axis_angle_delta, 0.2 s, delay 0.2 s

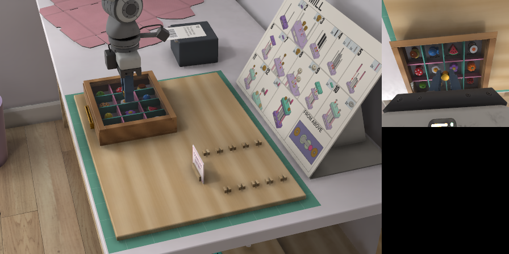R 533 135 66, -1 0 -100, -3 -100 0, 19. Base. Camera 281 -1076 795, 26 79 -56, 95 -32 -1

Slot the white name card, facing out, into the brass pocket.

position: 0.0 0.0 0.0; gripper: 3.0
base: 0.0 0.0 0.0
